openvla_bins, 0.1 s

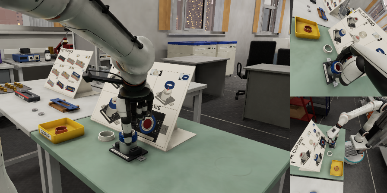R -53 118 744, -1 97 25, -1 -25 97, 49, tips 20 31 176, 34 101 178, 8 101 177, -15 61 79, -31 60 72. Camera 371, 1 -97 -26

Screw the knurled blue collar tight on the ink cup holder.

128 128 128 127 144 132 64 128 128 128 128 128 128 128 128 128 128 128 128 128 128 128
